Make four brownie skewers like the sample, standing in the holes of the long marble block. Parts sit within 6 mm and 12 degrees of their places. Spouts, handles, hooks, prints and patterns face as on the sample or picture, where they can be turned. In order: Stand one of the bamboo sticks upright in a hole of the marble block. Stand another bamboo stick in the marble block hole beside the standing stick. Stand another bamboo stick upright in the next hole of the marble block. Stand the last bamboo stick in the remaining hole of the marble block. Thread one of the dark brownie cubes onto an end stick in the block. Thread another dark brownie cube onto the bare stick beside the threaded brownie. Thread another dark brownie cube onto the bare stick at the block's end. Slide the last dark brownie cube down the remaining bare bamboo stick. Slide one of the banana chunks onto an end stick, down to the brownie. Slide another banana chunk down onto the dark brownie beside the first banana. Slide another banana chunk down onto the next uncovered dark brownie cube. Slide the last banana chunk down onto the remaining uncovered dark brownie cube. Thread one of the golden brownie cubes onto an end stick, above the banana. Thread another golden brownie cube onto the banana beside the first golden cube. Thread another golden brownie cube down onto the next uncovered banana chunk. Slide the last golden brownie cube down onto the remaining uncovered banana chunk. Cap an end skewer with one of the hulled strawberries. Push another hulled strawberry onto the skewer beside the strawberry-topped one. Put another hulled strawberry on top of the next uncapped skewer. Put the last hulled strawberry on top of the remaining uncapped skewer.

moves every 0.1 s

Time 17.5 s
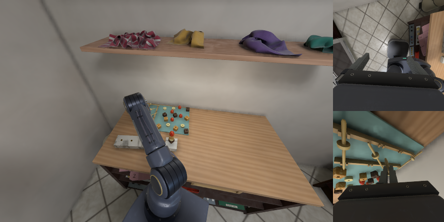C542 R459675432541580544455476586005e465586349 L386577215501600500544500590110e445538167 E436543

R485494473491501516500
R481492468491500516500
R480491467491500516500
R480492466491501517500
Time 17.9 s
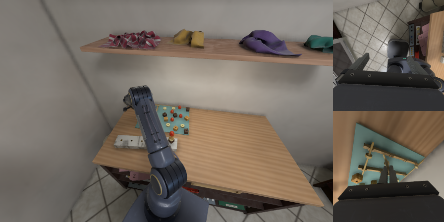C542 R450672419520592533461477589005e474574347 L386577215501600500544500590110e445538167 E436543

R481492466491501517500
R481492466490501517500
R480491466490500517500
R480492466491500516500
